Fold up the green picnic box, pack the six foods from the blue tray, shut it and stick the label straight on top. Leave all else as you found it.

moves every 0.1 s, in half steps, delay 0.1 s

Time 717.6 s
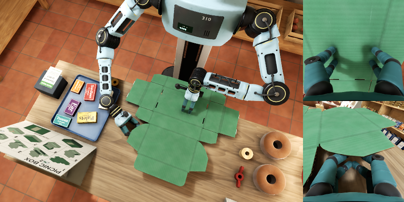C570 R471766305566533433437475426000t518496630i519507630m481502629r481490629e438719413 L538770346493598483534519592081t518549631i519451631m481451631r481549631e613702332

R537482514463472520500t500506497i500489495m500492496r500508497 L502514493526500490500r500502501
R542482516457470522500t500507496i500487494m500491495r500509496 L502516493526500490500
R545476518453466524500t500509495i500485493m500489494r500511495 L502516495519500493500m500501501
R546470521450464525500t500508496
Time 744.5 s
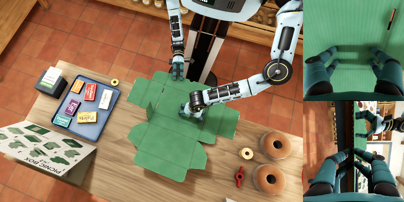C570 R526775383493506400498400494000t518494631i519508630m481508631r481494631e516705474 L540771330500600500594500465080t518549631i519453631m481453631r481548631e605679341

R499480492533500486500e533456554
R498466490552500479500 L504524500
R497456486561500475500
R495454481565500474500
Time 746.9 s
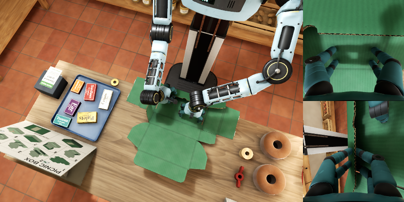C570 R516766359550575543471562427000t518491631i519506629m481503629r481488631e502704405 L540771330499600499594500465080t518548631i519452631m481452631r481548631e605679342

R498516488502502499500
hold
hold
hold
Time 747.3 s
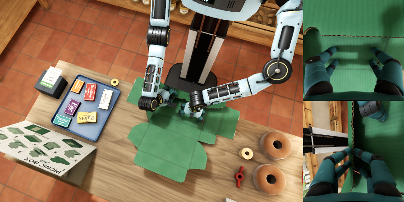C570 R516767358553570549473568432000t518490632i519504629m481502628r481487631e500699399 L540771330499600500594500465080t518549631i519453631m481452631r481548631e605679342

R498514490495502504500
R500506496482500509500
R503494503465500515500
R505486513452500520500
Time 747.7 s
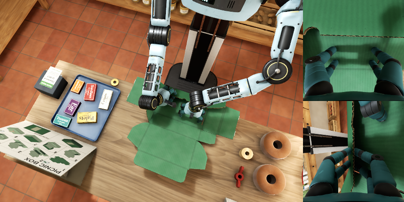C570 R516767358551573545472564429000t518490632i519505629m481502628r481487631e501701401 L540771330499600500594500465080t518549631i519453631m481452631r481548631e605679342

R509478524441500524500
R512472532433498525500
R515474539425498528500i500486493m500487493r500518492
R517478545423498529500
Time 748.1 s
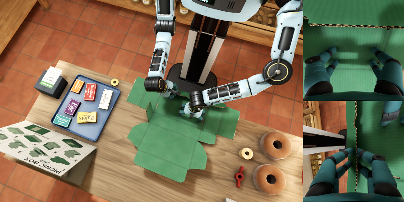C570 R517763361539590517465532412000t519493631i519508630m481505629r481490631e508712423 L540771330500600500594500465080t518548631i519452631m481452631r481548631e605679341

R519484546423500529500
R519492546424498531500
R517498545424498531500
R516502543428498529500
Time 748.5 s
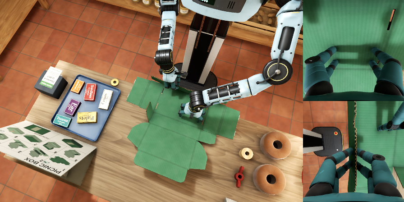C570 R520760368523594476463485408000t519493631i519508630m481505629r481491631e514713453 L540771330500600500594500465080t518548631i519452631m481452631r481548631e605679341

R511502530448498520500
Rt500510496i500485492r500516493
R501500502
Rt500510496m500485492
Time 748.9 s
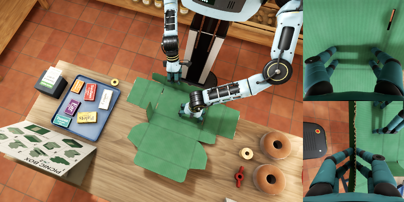C570 R521760373514586451467457416000t519493631i519508630m481505629r481490631e515705475 L540771330500600500594500465080t518548631i519452631m481452631r481548631e605679341

hold
R499500498498500501500
hold
hold
hold
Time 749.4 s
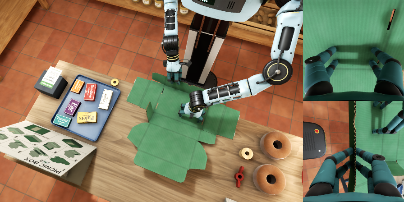C570 R521760373513586450467457416000t519493631i519508630m481505629r481491631e515705476 L540771330500600500594500465080t518548631i519452631m481452631r481548631e605679341

R499500498500500500500
hold
hold
R499500496i500485492r500515493
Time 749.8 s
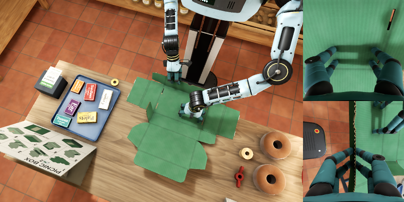C570 R521760373513586451467457416000t519493631i519508630m481505629r481491631e515705476 L540771330500600500594500465080t518548631i519452631m481452631r481548631e605679341

Rt500509496i500486493m500486492r500513494
Rt500504498i500494497m500494497r500506498
Rt500499500i500501500m500501500r500499500
Rt500497500i500503500m500503500r500497500
Rt500496500i500504500m500504500r500496500
Rt500487499i500513500m500513500r500488499
Ri500510501m500512501r500490500
Rt500492500r500494500
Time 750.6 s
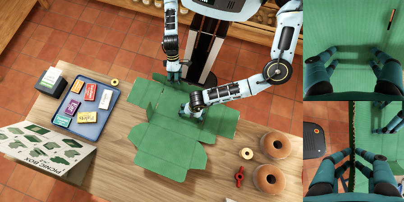C570 R521760373513586450467456416010t519487631i519513630m481511630r481485631e515705476 L540771330500600500594500465080t518549631i519452631m481452631r481548631e605679341

Rm500505501
R498486505
R494464517
R487452533496490500500
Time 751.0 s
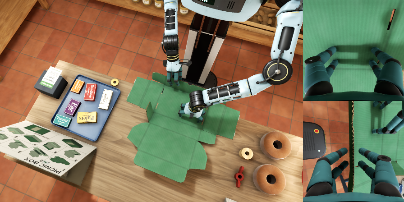C570 R521760373513586450467456416025t519479631i519520631m481520631r481479631e515705476 L540771330500600500594500465080t518549631i519452631m481452631r481548631e605679341

R478454544492474501500
R470472550486456503500i500501500
R464490547481440505500
R461506544479430506500
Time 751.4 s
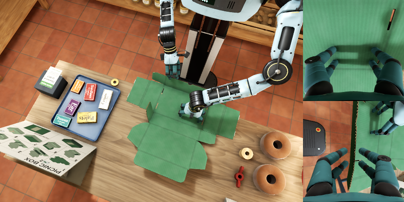C570 R518752380518584449477453415025t519479631i519520631m481520631r481479631e507700484 L540771330500600500594500465080t518549631i519452631m481452631r481548631e605679342

R460514543477426507500
R459516543477424507500
R458518541476424505500e328414473
R458518541476424505500
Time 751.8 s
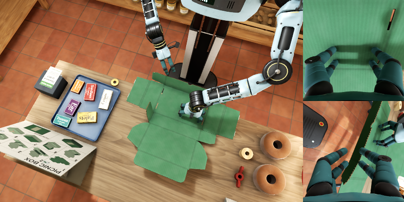C570 R513754388536578449514442420026t519479631i519521631m481520631r481479631e479691488 L540771330500600500594500465080t518549631i519452631m481452631r481549631e605679341

R455518540477426507500
R453518541477426507500e395424441
R455516540477426507500e433446457
R460514536479432506500
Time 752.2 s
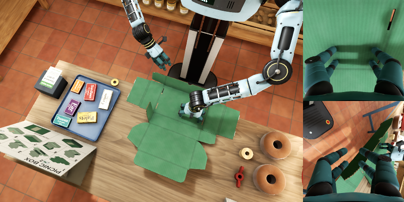C570 R507756396554573459546433442026t519479631i519521631m481520631r481479631e455676480 L540771330500600500594500465080t518549631i519453631m481453631r481549631e605679341

R469512531481440505500
R478508521486456503500
hold
hold
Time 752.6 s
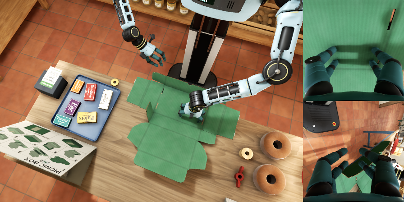C570 R501758402565571472564429470026t519479631i519521631m481520631r481479631e451673476 L540771330500600500594500465080t518549631i519453631m481453631r481549631e605679341

hold
hold
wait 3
R502502495
hold
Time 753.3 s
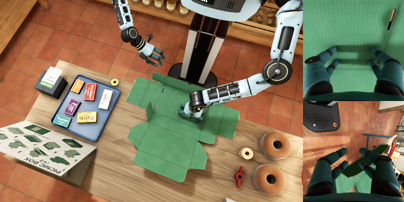C570 R500758403566571474566429474026t519479631i519521631m481520631r481479631e451673476 L540771330500600500594500465080t518549631i519453631m481453631r481549631e605679341

hold
R500500496
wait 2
R499522485t500505500i500496500m500495500r500506500
R496540472
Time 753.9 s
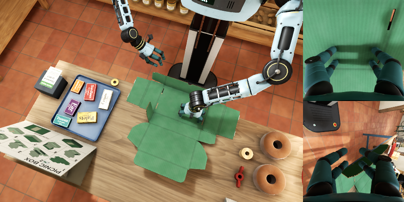C570 R500759403566571474566429474026t519479631i519521631m481520631r481479631e451673476 L540771330500600500594500465080t518549631i519453631m481453631r481549631e605679341

R490550457t500505500i500496500m500495500r500506500
R483542444t500505500i500496500m500495500r500506500
R475520433t500505500i500496500m500495500r500506500
R468498425t500505500i500496500m500495500r500506500
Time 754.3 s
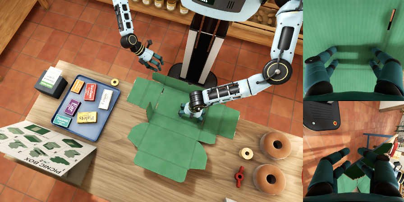C570 R499765397566570474565429474015t519485631i519517631m481515631r481485631e455683473 L540771330500600500594500465080t518549631i519453631m481453631r481549631e605679341

R471482417t500506500i500496501m500495500r500506500
R480478413501500502500t500505500i500496501m500495500r500506500
R499480411t500506500i500496500m500495500r500505500
R518484410502500506500i500494500m500495500
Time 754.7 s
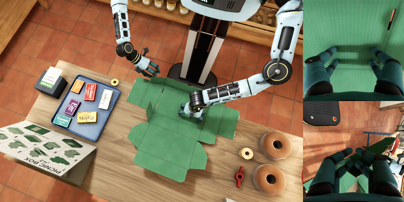C570 R494764384566571474565429474004t519492631i519512631m481509631r481492631e455689465 L540771330500600500594500465080t518549631i519453631m481453631r481549631e605679341

R535490412502500510500i500494500
R548496416503500514500i500494500
R549502415506500517500t500504498i500495498m500495498r500508497
R548506416508500521500t500506497i500493496m500492496r500511495
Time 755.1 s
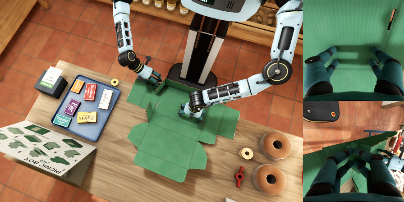C570 R498762370563574475569432473000t519494632i519508632m481506632r481493632e458695455 L540771330500600500594500465080t518549631i519453631m481453631r481549631e605679341

R555510430510500526500t500509496i500491495m500488495r500514494
R565514452512502532500t500511495i500487493m500485492r500516491
R570516482513502534500i500485492m500484491r500517490
R560512501511502530500i500486493m500485492r500516491
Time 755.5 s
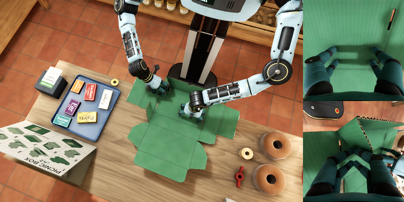C570 R507764359553583480577444470000t519496631i519507631m481506631r481494632e462700442 L540771330500600500594500465080t518549631i519453631m481453631r481549631e605679341

R516502503504500509500t500510495m500484492r500517491
R469494497495500487500t500511495i500485492r500518491
R435488509489500470500
R425486534484502463500r500517491
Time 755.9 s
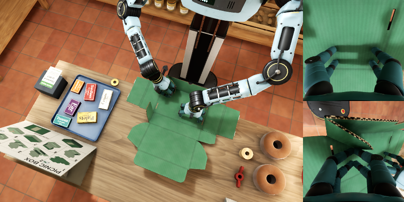C570 R512765359545587482581452468000t519496631i519507631m481505631r481495631e464702440 L540771330500600500594500465080t518549631i519452631m481452631r481549631e605679342

R428482563484506463500t500510495i500486493m500485492r500516492
R430482586483516466500t500509495
R426482598480530465500
R423486602476546464500t500510495m500484492r500517491
